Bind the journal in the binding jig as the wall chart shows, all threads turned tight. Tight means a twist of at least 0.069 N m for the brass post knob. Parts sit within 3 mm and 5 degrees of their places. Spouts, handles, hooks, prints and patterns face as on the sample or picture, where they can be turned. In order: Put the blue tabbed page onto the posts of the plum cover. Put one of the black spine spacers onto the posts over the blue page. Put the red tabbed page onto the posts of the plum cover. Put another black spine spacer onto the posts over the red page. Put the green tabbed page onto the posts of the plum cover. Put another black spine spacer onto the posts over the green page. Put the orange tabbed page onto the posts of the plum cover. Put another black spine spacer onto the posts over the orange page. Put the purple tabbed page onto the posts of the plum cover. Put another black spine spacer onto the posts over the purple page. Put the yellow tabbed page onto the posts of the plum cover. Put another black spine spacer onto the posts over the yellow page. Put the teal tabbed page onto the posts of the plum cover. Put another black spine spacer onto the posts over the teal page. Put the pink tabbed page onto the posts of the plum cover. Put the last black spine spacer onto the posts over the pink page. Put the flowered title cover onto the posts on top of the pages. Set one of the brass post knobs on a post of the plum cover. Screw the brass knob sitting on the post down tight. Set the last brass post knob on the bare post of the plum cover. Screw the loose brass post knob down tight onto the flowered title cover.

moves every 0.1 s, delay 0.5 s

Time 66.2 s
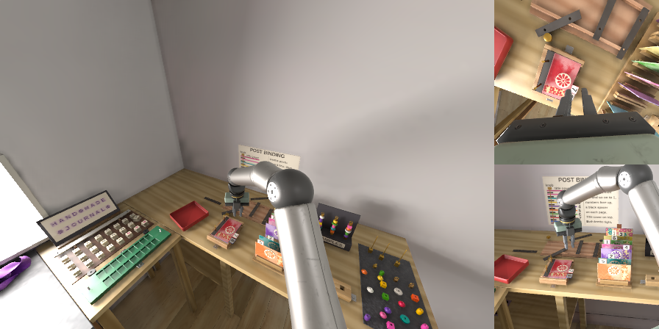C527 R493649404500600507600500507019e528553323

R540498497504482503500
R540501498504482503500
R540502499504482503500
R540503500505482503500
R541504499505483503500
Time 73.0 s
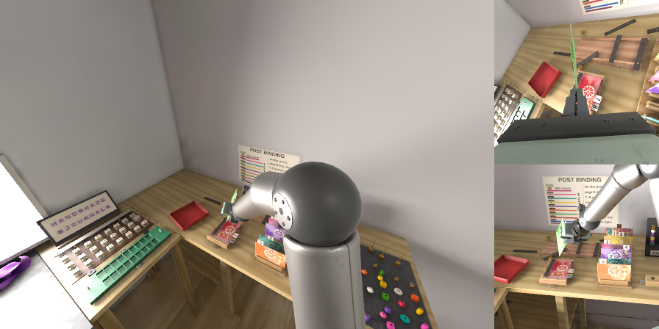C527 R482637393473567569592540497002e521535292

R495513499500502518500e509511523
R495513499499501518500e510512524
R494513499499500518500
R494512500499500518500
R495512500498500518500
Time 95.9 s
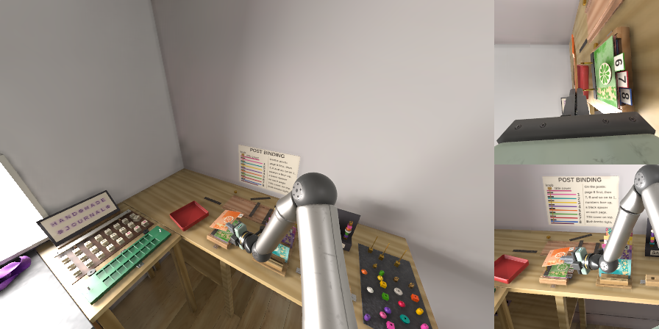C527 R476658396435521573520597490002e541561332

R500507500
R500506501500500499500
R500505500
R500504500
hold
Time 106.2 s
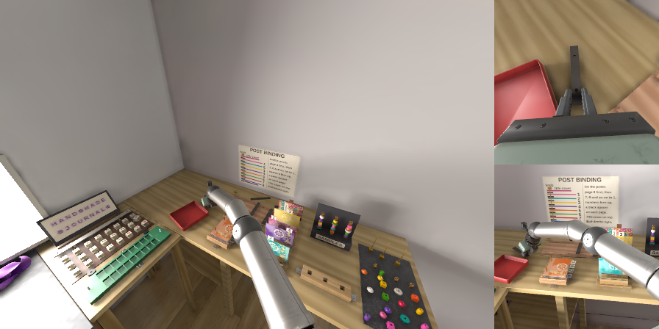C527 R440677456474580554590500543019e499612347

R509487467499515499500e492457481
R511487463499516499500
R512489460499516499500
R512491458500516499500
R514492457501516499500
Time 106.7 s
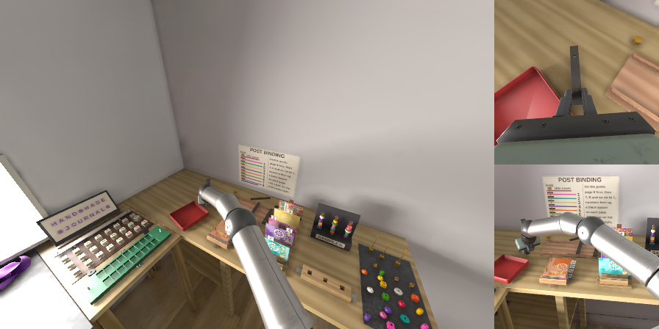C527 R443671448491581558599499516019e494594341

R514493456501517500500
R514495456501517500500
R514497458502516500500
R512497461502515500500
R509498471501511500500
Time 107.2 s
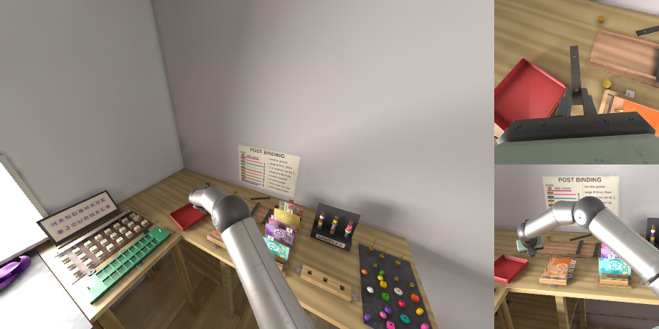C527 R450664427509581558599498487019e488572325

R506500481500507500500
R502501491
R500500497500501500500
hold
hold
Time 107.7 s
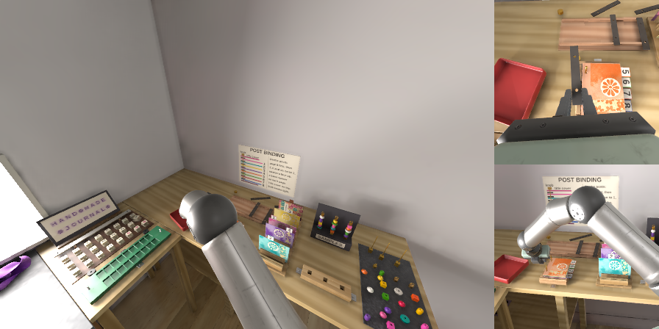C527 R458662405525579555591500458019e482562310

hold
R499502501
R499503501
R500505500
R500507500
R500510500e498505504
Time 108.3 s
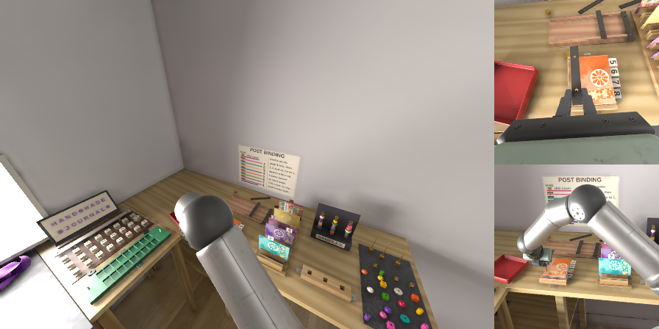C527 R459662401528579554589500454019e482561308

R500512500e498506505
R500515500
R499517500
R500515500
R500509500
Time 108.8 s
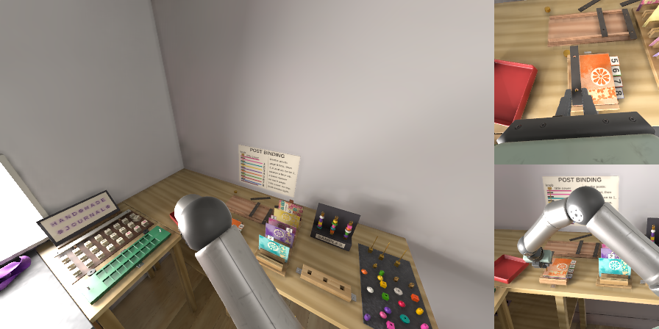C527 R459665402528579554589500454019e481563310

R500505500
R500501500500500500510
hold
hold
R500500500
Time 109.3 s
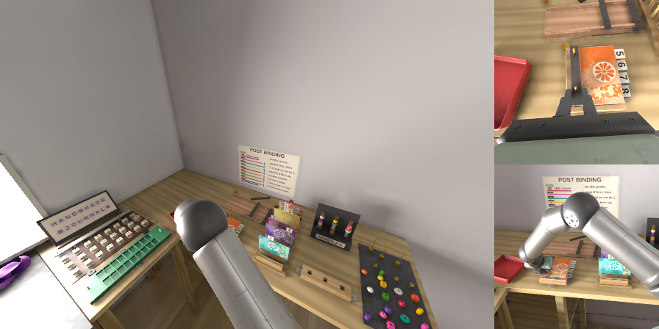C527 R458672402528579554589500454019e478567311

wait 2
R500496499
R500490498
R502480495499497499500
R506473492497494498500
R513467490496490498500
R520466489494487498500
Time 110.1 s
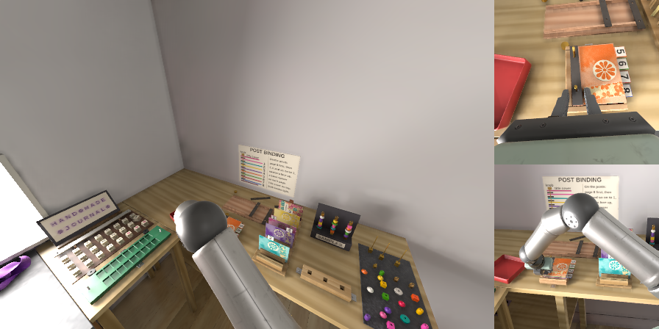C527 R459673402528579554589500454029e478566311

R527467489493486498500
R530470490493486498489
R532475490493486498500
R533479490493487498500
R534482491493487498500
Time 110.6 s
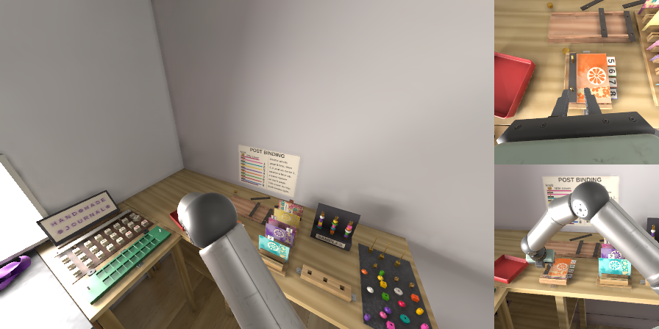C527 R463659398523581554594496465029e490553306

R533485492493486499500
R533488493493485499500
R532490494494485498500
R530492494494484498500
R529494494495484498500
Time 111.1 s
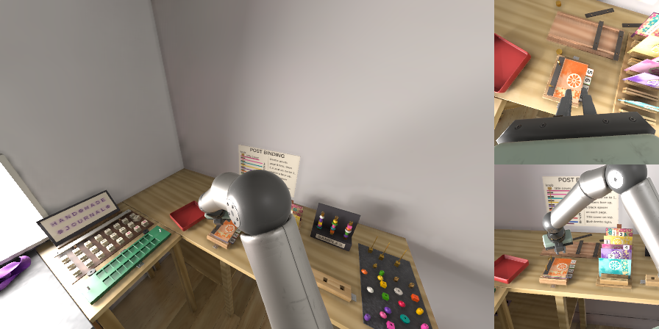C527 R480644392513587548599489492018e511540300

R529497495495484499500
R528499496495483499500
R528500497496483499500
R528502497497484500500
R529504497497484500500
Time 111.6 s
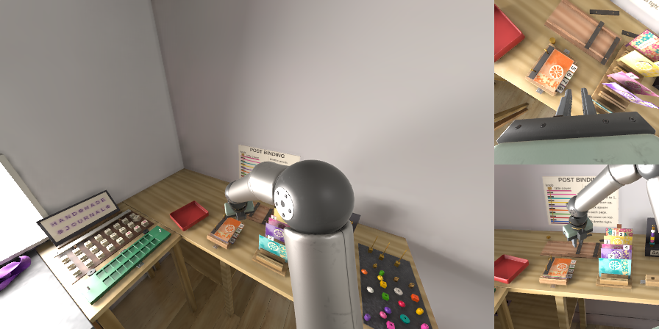C527 R499638388502592539596487525018e527535295

R530506497497483501500
R531508498498482501500
R534509498499483502500
R536511498499483502500e532507507
R538513498499482503500e536509508
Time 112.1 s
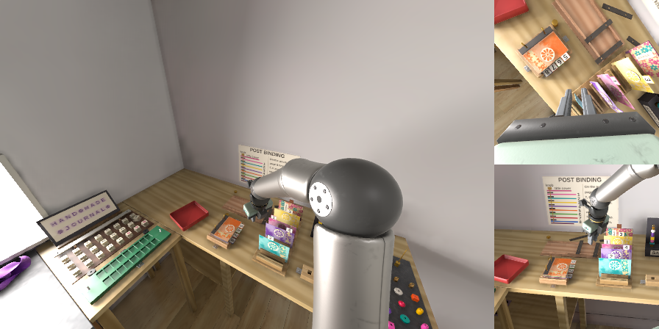C527 R515639386492595531583489554018e538534294

R538513499499484503500
R535512499499486503500
R526510499500489503500
R517507499500493502500
R507503500
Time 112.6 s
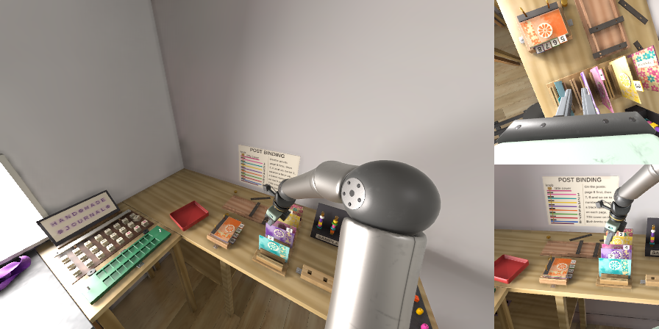C527 R532644385480595524564494576018e553537297

R502501500
hold
hold
hold
R500503500
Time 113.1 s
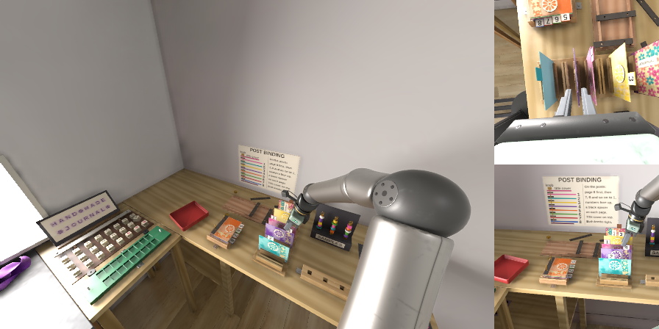C527 R546649385471594519547497588018e565542300

R500507500
R501514501
R501518501
R500519501
R500517500
R500512500
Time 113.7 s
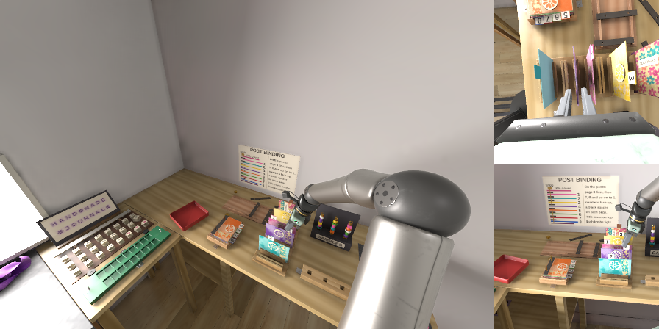C527 R546650385471594519548497588018e565542300

R500507500
hold
hold
R500500500500499500482
hold
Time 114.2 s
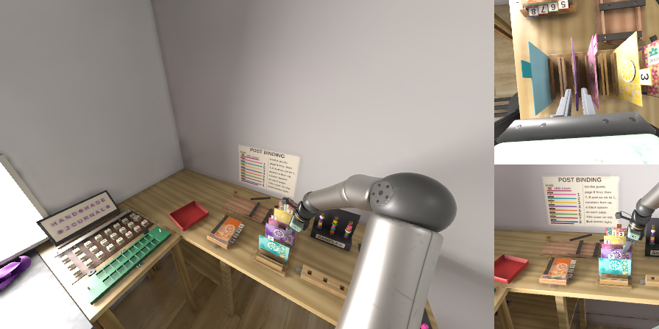C527 R546659385471594519548497588018e568546305

R500500500500500500500
hold
hold
hold
R500496500
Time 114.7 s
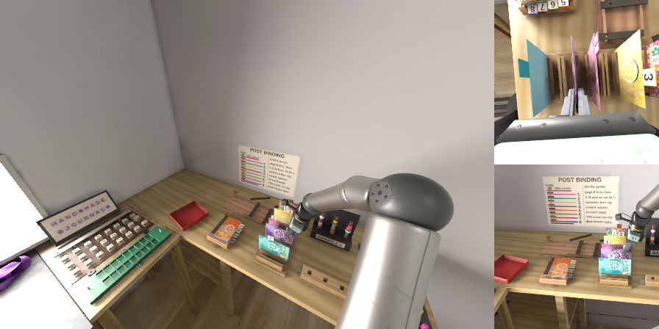C527 R546660385471594518547497588001e568546306

R499491500
R497481501501500502500
R495472503502500504500
R491465504504500507500
R485463506506500511500
R481463509507499514500
R478463511508499515500
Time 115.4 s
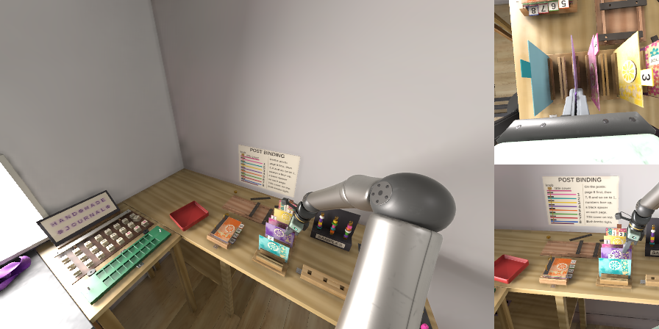C527 R546657385471594519547497588002e567545303

R475465512507501513500
R472467511506503511500
R469473509504507508500
R467478507501511504500
R464483504498513501500
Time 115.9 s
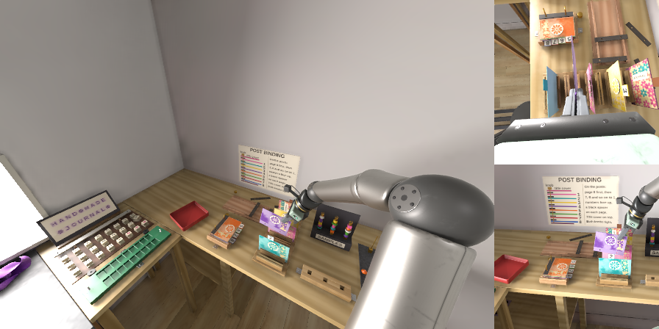C527 R538638389454585527547497588002e570542294

R463488502496515499500
R464492500495516499500
R466496499494516499500
R470500498495516500500
R472502497496516501500
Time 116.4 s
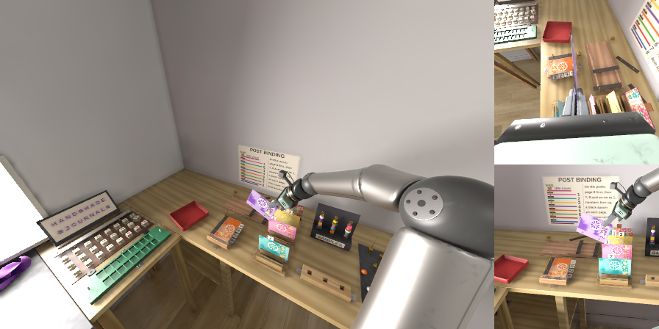C527 R520622393448575540561499580002e562537290

R476504497497516501500
R479506497498516502500
R482507496499516503500
R484507496500517504500
R485508497501517505500
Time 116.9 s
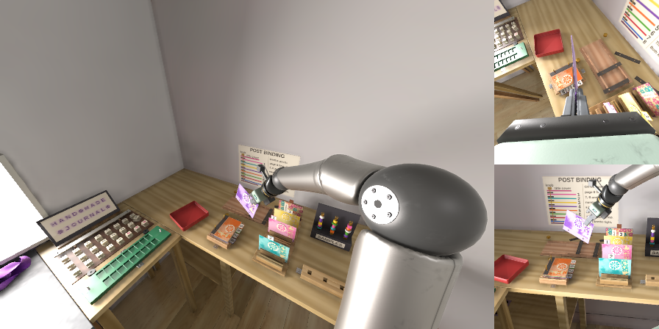C527 R503620393461580546580505560002e544532287

R487509498502516506500
R489510498502515508500
R489510499503514510500
R490510499503513511500
R491511499503512512500
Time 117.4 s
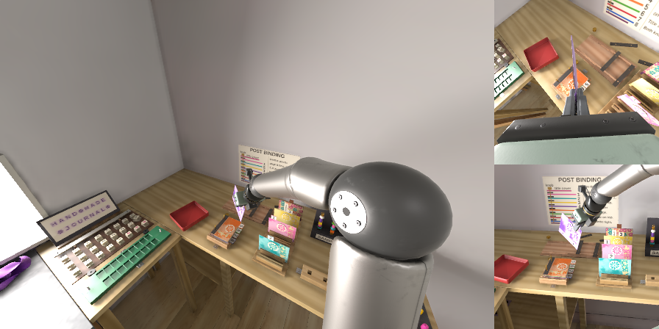C527 R492623391472579555594511532002e534531285

R492512501504511513500
R493513502504510514500
R495513502503508514500
R495513502502506515500
R494514502502505516500
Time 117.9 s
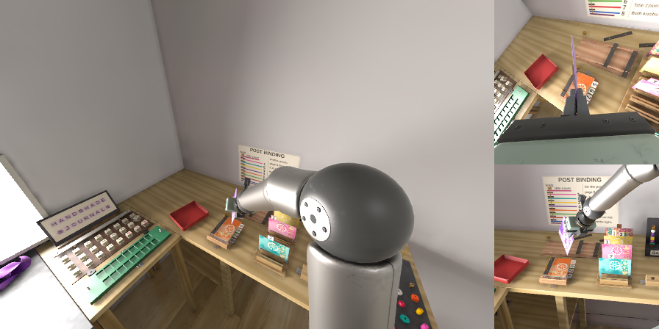C527 R486629390475571566596527507002e526532285

R494515502502505516500e501508521
R494515502501504517500e502510523
R494516503501502517500e505512526
R496516504501501518500
R495516503500500518500
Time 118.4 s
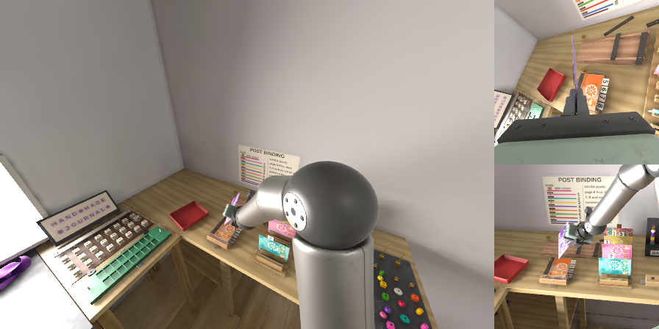C527 R483636391468560574585552495002e526534293

R495516503499500518500
R495517504499500518500
R495517504499499518500
R496517503499497517500
R496515503499497516500
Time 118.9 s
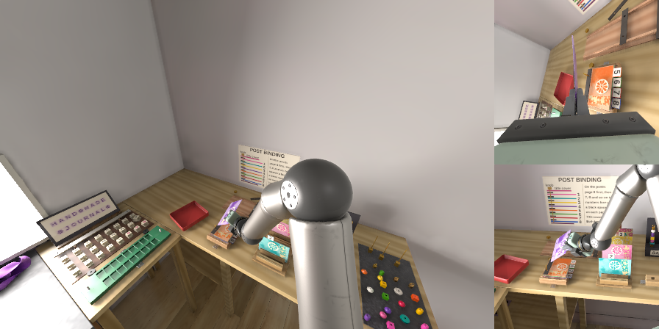C527 R480645393453544577561579491002e529541308

R496514503499498515500
R498511502499498511500
R499506501500499507500
R499502500
hold
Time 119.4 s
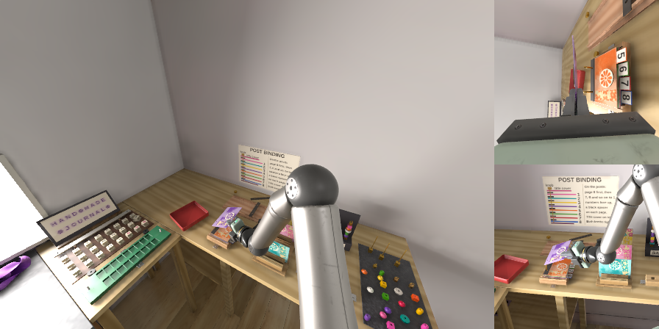C527 R477654395439528574532594490002e536554325

hold
hold
R500501500
hold
hold
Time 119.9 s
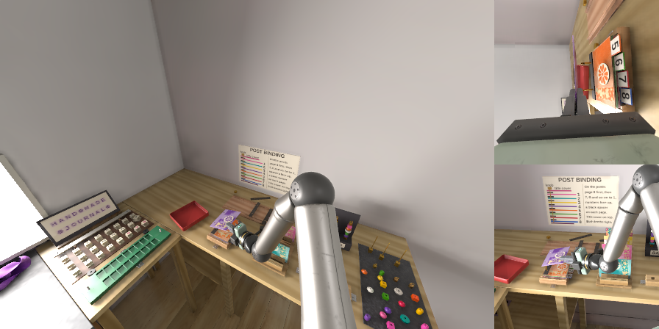C527 R476657396435521573520597490002e539561331

hold
R500502500
R501504500
R501506499
R501508499501499499500
R500509500
R500510500
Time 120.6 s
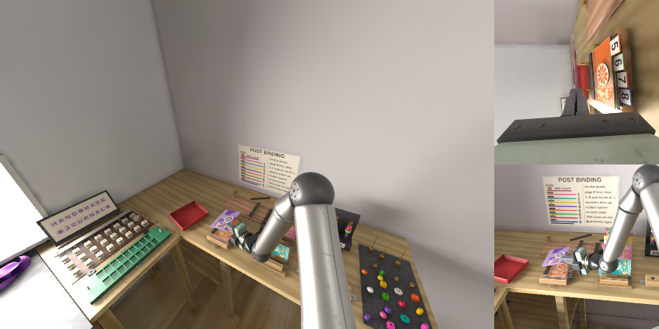C527 R476658396435521573521597490002e539561332

R500512500499500499500
R500513500499500498500
R500511500499500498500
R500507500499500498500
R500503500
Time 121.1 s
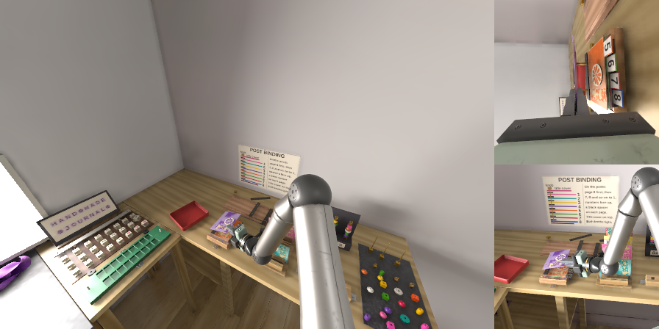C527 R477663395435521573522597491002e539565335

hold
hold
hold
R500500500500500500532
hold
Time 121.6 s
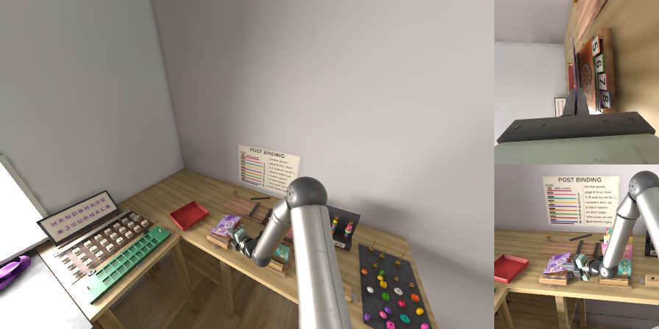C527 R477667395435524572525596489002e539567337

hold
hold
R500500500499501500500
R501500499497501499500
R502500498493501498500
R505501497489502497500
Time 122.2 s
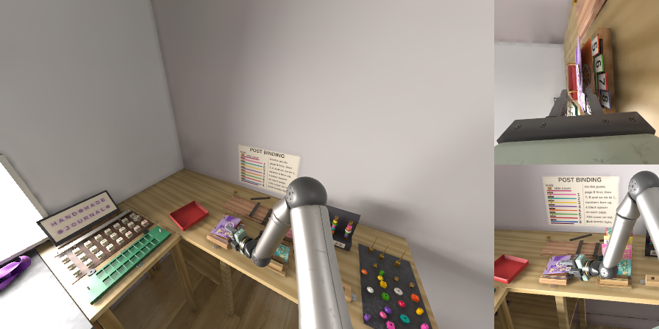C527 R477667395435524572525596489034e539567337

R506502494486502496500
R507501492486502495500
R509501490487502493500
R511501488488501492500
R512499488488500491500
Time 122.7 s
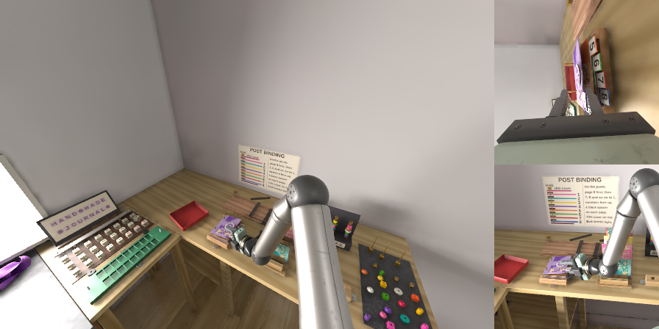C527 R478667395438533571527594479034e539563333

R511496489488500490500
R509493490489500489500
R507490493491501488500
R506489499495502487500
R505491504498503487500
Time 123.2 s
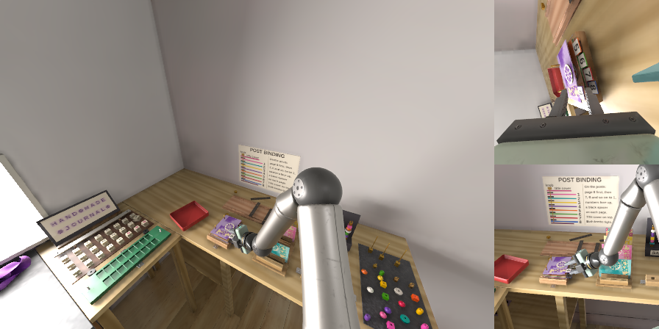C527 R483668389446558561538582457034e539552323

R505493511500503487500
R505494521500503486500
R506496529498503486500
R507499535494502487500
R510503539491501488500
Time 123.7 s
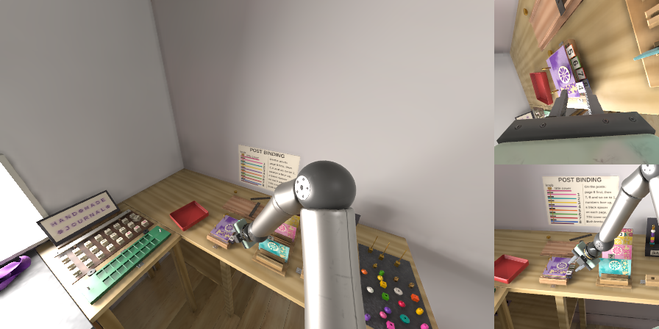C527 R487663387465577554554563445034e533543311

R511506542490500489500
R512508541489499490500e508529536
R514510541487498490500e510534539
R516511541487496491500
R516512540488494492500
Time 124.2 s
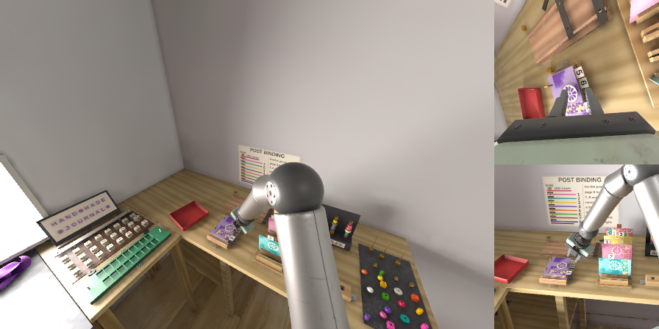C527 R491662403485586548565545439034e522547315

R519513538488492493500
R520512537489490494500
R521512534491489495500
R520510529492488497500
R516508522494489498500
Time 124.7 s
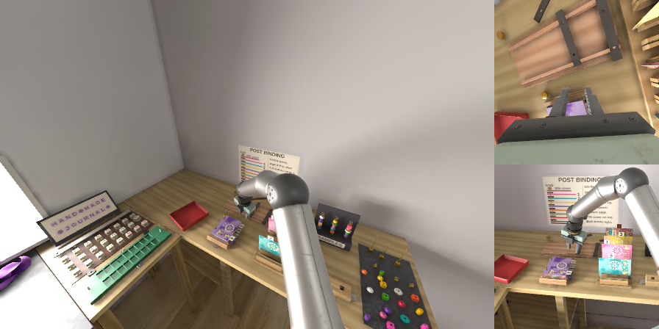C527 R498668426500597526575518436034e526567336

R512505515497492499500
R506502508499495500500
hold
hold
R500499501
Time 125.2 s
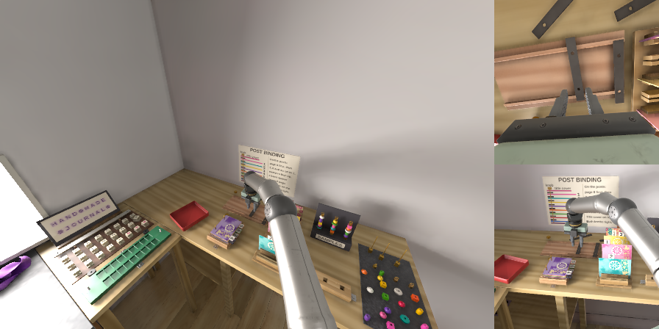C527 R509674442504600508587501451034e526598351

hold
R500500500
hold
hold
R500504500
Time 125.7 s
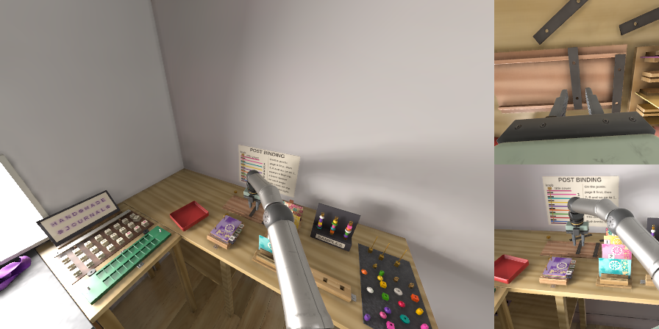C527 R511675444504600508589500455034e526603352

R500508500
R500513501
R500515501
R499512501
R500506501
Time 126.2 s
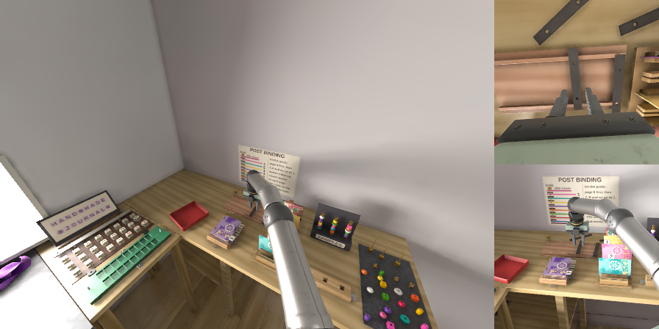C527 R510675444504600508589500455034e526603352

R500503500
hold
R500500500
hold
R500500500500500500466
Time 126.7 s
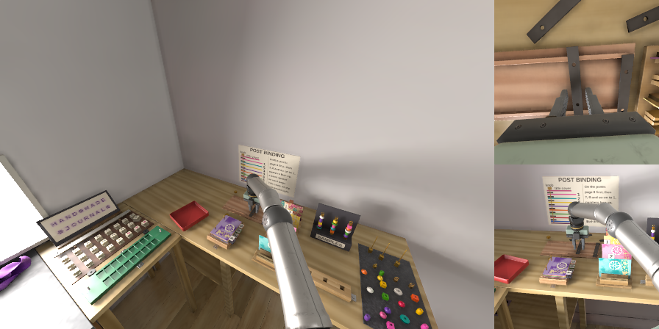C527 R510681445504600508589500455034e526607353

hold
hold
hold
hold
hold
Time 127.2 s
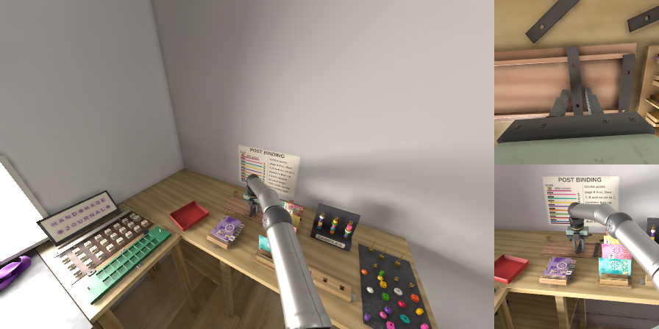C527 R510682445504600508589500455019e526607353

R500497500
R499494500
R497489498
R493484495
R486481490
R478481485
R472482480
R469483477
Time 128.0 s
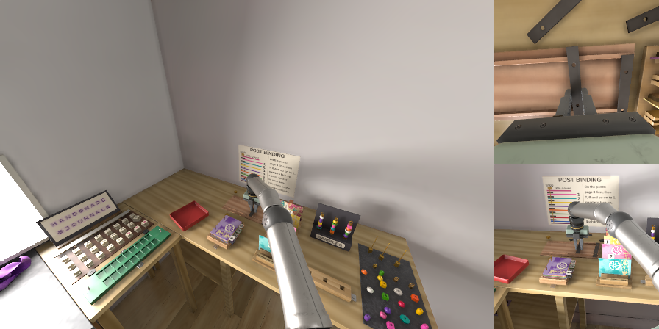C527 R510680445504600508589500455019e526605353

R467484475500501501500
R466486474
R466488473500501500500e489476486
R464491472500502499500e488479486
R463494471
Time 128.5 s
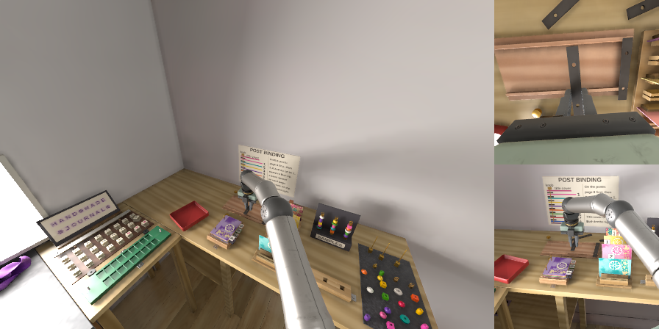C527 R497669436504600508589500455019e522588347

R462497471
R463500473
R467502476499500500500
R476503482499499500500
R485503490
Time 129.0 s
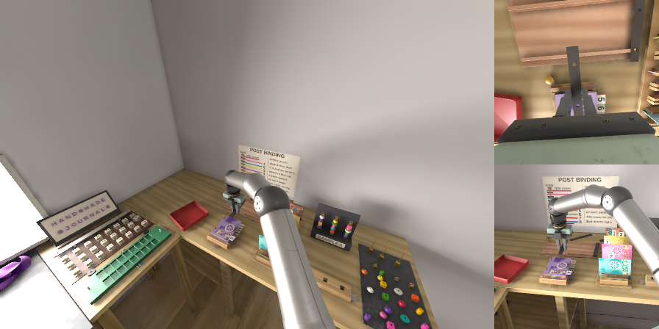C527 R480663422504600509588501453019e515575339

R493501496
hold
hold
R500500500
hold
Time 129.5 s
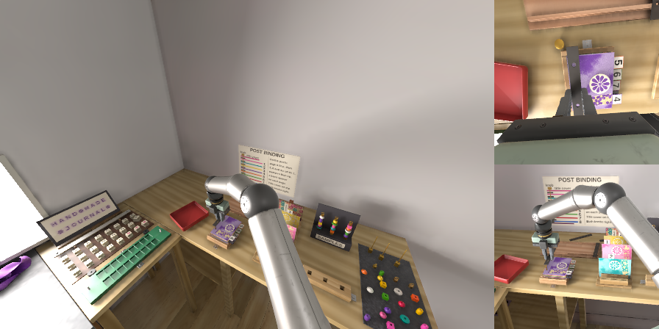C527 R463664409504600508589500454019e508572335

hold
R500502500
R500504500
R500507500
R500510500
R500514500
R500516500
R500514500
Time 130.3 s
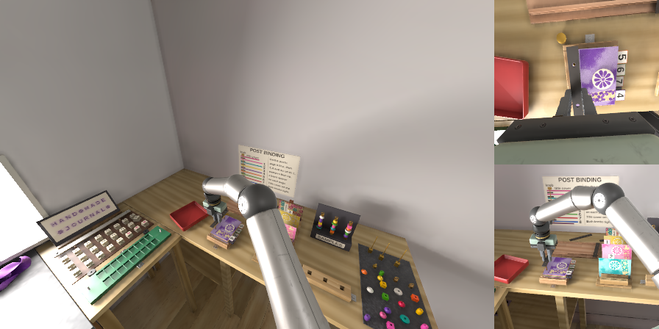C527 R462665408504600508589500454019e507572335

R500510499
R500505499
R500502500500500500511
hold
hold
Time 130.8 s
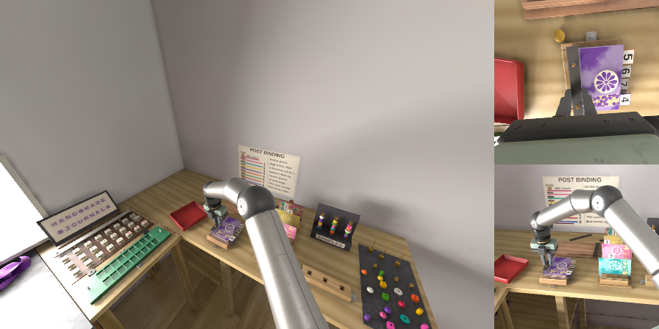C527 R462672409504600508589500454019e506575337

hold
hold
hold
R500497500
R502492500500498500500
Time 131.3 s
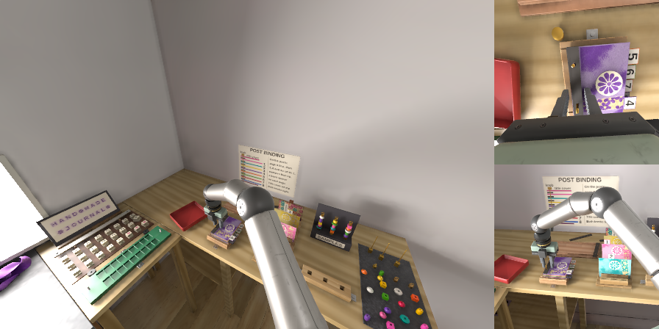C527 R462673408504600508589500454030e506576337

R506483501500495499500
R510476501500493498500
R514472501500489498500
R518473501500486499489
R522476500500486499500
R524480499500487498500
R528482498499487498500e522486494
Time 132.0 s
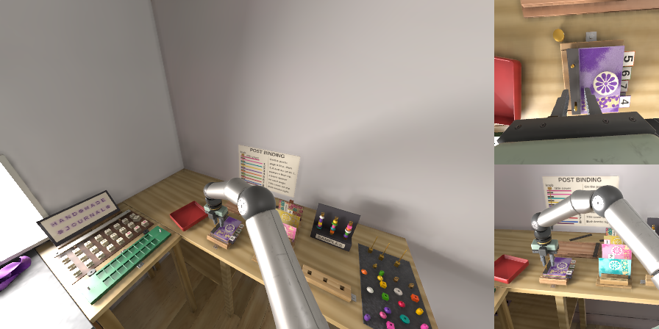C527 R465667409505600508591499460030e508572335

R533483498499486498500e525486493
R537485498499485498500e526486492
R538488499499484499500
R540491500500484500500
R540493500501484501500
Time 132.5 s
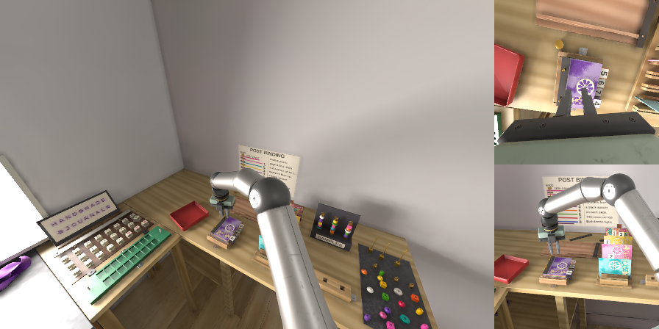C527 R477654408506599509599496485019e519563331

R538494500501484501500
R539496501501484501500
R539497501502484501500
R539498501502484502500
R539499502502483502500
